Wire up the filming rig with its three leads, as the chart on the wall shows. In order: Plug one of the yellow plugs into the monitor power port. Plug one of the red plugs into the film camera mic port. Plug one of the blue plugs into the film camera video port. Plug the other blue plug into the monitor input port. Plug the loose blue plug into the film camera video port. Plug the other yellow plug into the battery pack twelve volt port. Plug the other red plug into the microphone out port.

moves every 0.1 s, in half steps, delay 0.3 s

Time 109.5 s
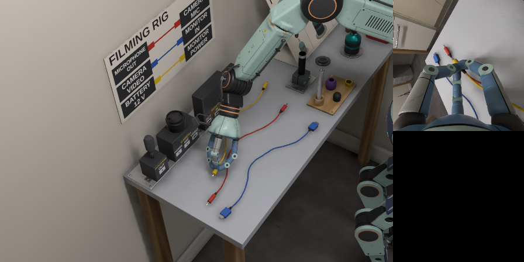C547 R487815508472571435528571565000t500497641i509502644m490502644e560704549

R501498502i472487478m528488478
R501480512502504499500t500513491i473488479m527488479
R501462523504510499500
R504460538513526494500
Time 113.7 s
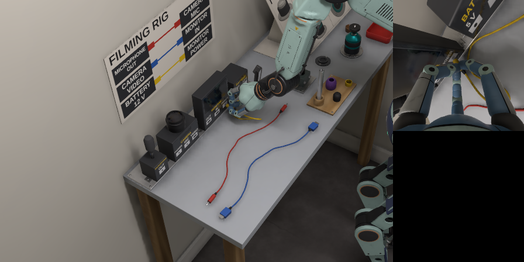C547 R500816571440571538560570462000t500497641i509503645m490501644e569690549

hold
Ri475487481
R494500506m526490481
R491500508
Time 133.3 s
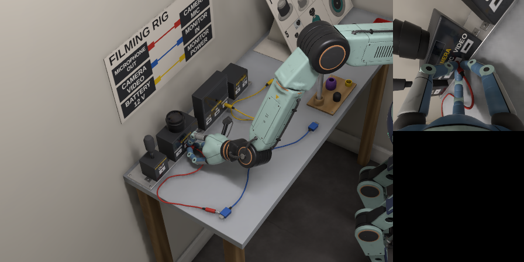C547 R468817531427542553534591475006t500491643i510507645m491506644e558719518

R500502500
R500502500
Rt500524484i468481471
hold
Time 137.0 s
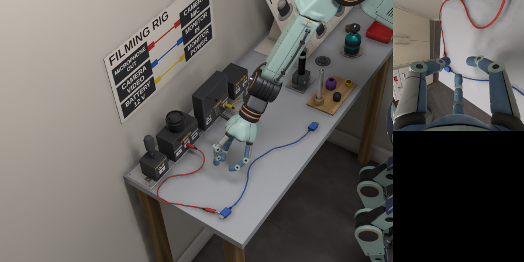C547 R494806501452577457564564542037t500474646i523513646m477513646e572686538

R515524454484468523500
R504526459490480514500
R499520470
R500512486498496501500
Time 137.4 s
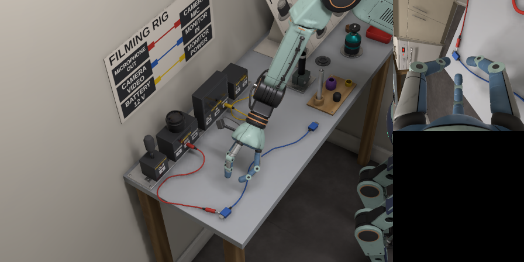C547 R500809489456560433534580549037t500474646i523513646m477513646e566694539

hold
R500500500500500500500
hold
R500500500
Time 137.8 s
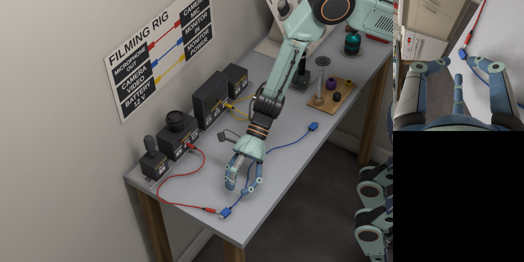C547 R500812485458557430530582549037t500474646i523513646m477513646e564698538

R490512490500506500500
R477534470500518500500
R472542459500520500500
R474536462
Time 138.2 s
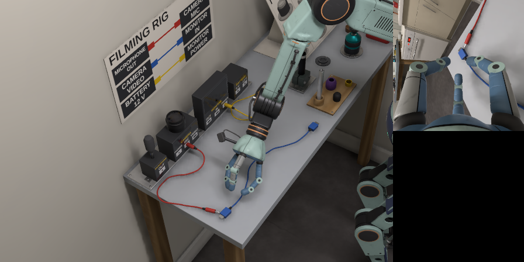C547 R499812485457557430530582549037t500474646i523513646m477513646e563699537

R478526471
R485518481
R492510491t500511500i490495500m509495500
R498506497
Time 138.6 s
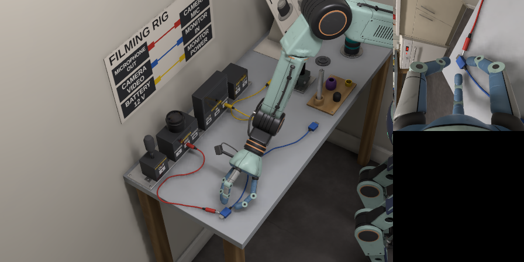C547 R493821476451557435535582546037t500474646i523513646m477513646e560707530

R500504500t500512500i490495500m510495500
R500504500t500502499i496498498m504498498
Rt500509494i485492491m515492491
Rt500517488i473486481m526486481
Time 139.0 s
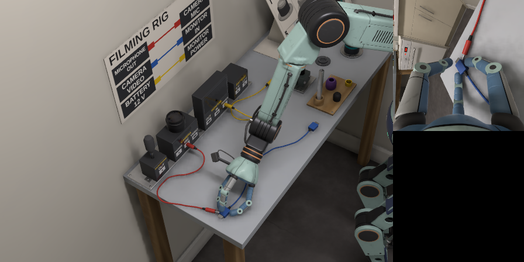C547 R492822475450557435535582546020t500484646i517509647m483509647e559708529

Rt500523484i466483472m533483473
Rt500516489i467487474m532487475
Rt500511493m532488476
Rt500509495
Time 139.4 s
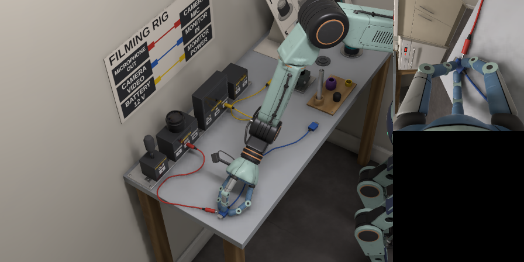C547 R492823475450557435535582546007t500496639i515502644m484503644e559709529

Rm533488476
hold
R500494500
R500484500
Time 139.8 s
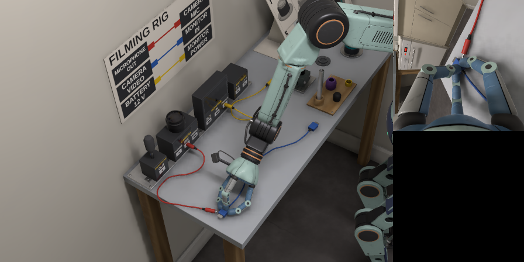C547 R492823475450557435535582546007t500497638i515502644m485503644e559709529

R500472500
R500460500
R500464500i466489474m533489475
hold
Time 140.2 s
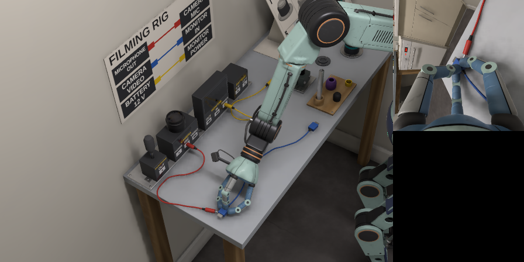C547 R492819475450557435535582545007t500497638i515502644m485503644e560706529

hold
R500500500
hold
R499488506500502500500
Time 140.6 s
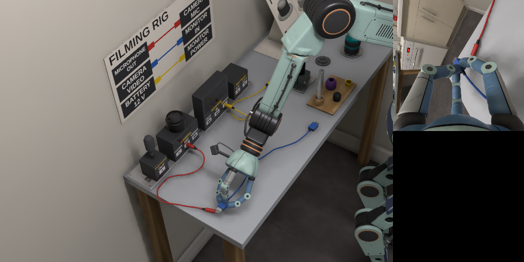C547 R492814475450557435535582546006t500497638i515502644m485503644e562702530

R494468516502504499500
R488458532508510490500t500508496m534490475
R485466549516520474500
R481476561520534469500
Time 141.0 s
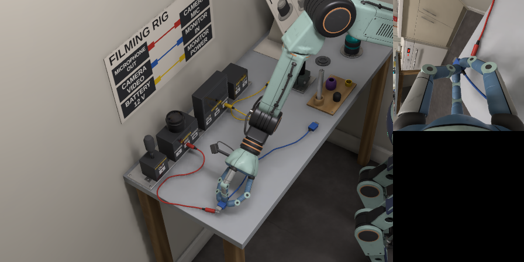C547 R491810478450559437537581546006t500497638i515502644m485503644e564699531

R485486563521544471500i465490473
R489494558518550473500
R491500547511554481500
R492502542506556484500
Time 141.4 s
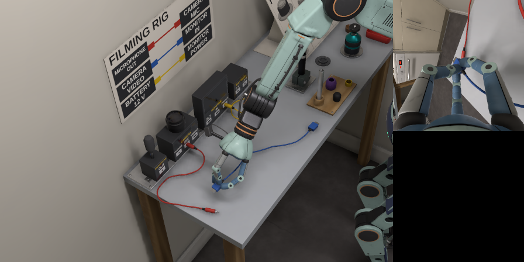C547 R488806491450577460565564542006t500498639i515503644m485503644e570690532

R495504539503558486500
R495506542502560489500
R496508541503560493500t500507496m535490474
R496510544507558500500
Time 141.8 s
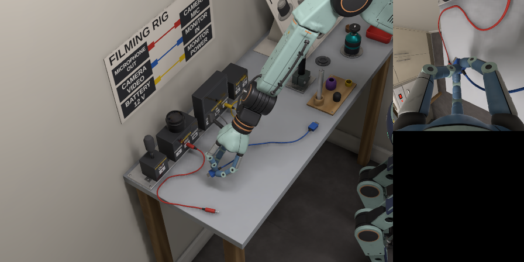C547 R486806500448583481582555516006t500498639i515503644m485503644e572688530

R495512549514556507500
R495516557520554515500
R495522561526548524500
R497524563525542534500t500506496i464490472
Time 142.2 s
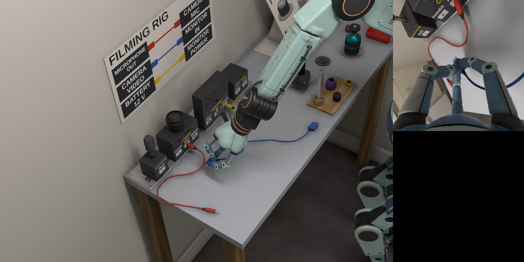C547 R484809513445582513580557479006t500498639i515503644m485504644e571690527

R495528564522536540500
R490528560517528536500
R482526551510518525500
R483520536505510514500t500505497m535490473
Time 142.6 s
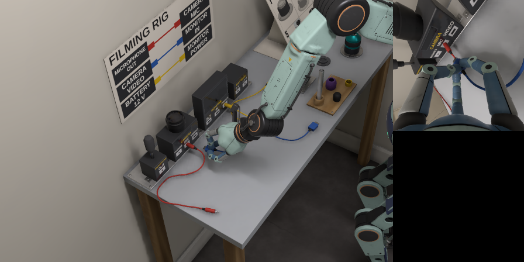C547 R483813526436566540558575469006t500497639i515503644m485504644e566699522

R492510517i464490471
hold
Rm536490473
hold
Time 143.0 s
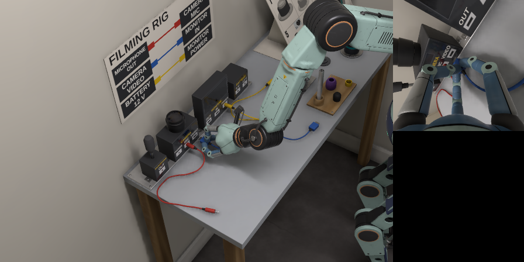C547 R480816534433556549545583468006t500497639i515502644m485504644e562706522

Rt500505498
R498500501i463490471
R490500507500502500500
R482500512m536490472
R482500512t500504497
R490500510t500513491i466486474m534486475
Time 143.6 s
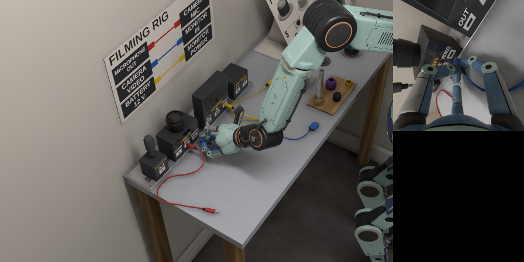C547 R479816535433556549545583468006t500497639i515503644m485504644e562707522

R492500506
R493500504
hold
hold
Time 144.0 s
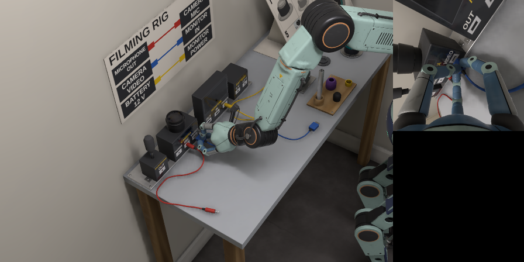C547 R476816537433556549545583467006t500498639i515502644m485503644e561708524

hold
R493502504500502500500
R488502508
R485502510
R482502512
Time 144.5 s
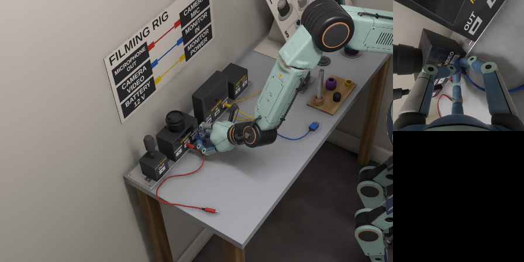C547 R476816537433556549545583467006t500498639i515502644m485504644e561708524

R480502513
R480504513
R485504510t500503499
Rt500498504i481497487m525490480
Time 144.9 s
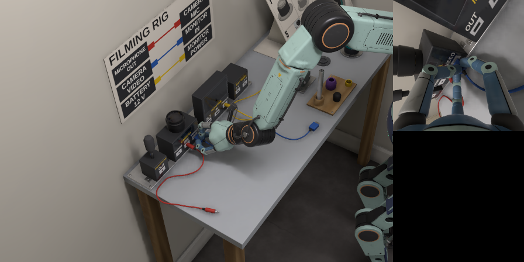C547 R474816538433556549545583467007t500505634i515497643m487501643e560709525

Rt500495506i485500490m522490482
R500504514500502500500t500492508i486501492m520490485
Rt500487511i490502493m514493490
Rt500477518i509512508m494505507
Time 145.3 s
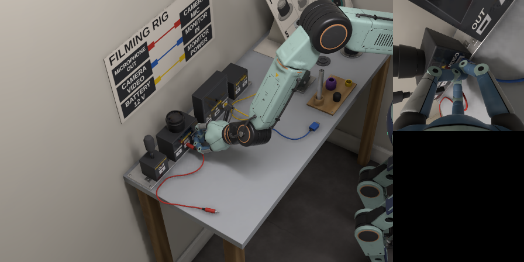C547 R472816538433556549545583467000t500512628i502493638m495502641e560709525

Rt500478517m493506507
Ri507511506m493507507
Ri503509503m498505502
Ri501510502m500503500
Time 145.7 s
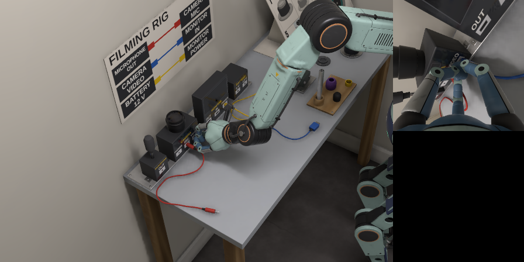C547 R473816539433556549545583467001t500505635i508497644m489502646e560709525

Rt500492504i499504501
Rt500494502i499501500m501500499
Rt500490502i501500500m499500499
R504496495t500480503i507503499m492504499
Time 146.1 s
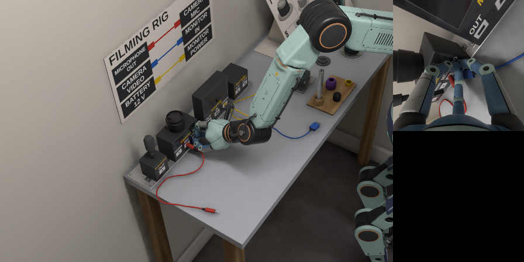C547 R473816540433556550545583467006t500494644i511507647m488508648e560709525

R515492490t500478504i507503500m491504500
R531486496499490498500t500479503m491504500
R546482507497480495500t500486503m493503501
R549486515494474492500t500497501i501501500m498501500
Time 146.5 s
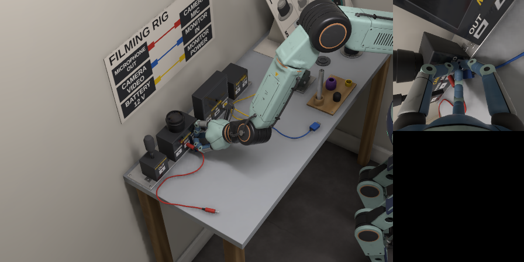C547 R474816539433556549545583467015t500486644i514508646m487508646e560708525

R542490515494472492500t500507500m501499500
R524496510496482493500t500510499m502499500
Rm502499500
R500500500t500504500
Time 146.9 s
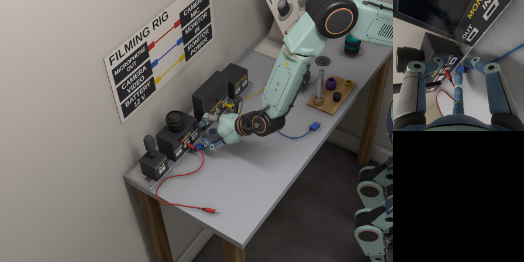C547 R484813541428560535554580474032t500471647i518510646m480512646e565697531

hold
hold
hold
R490506500t500504500i497498500m503499500
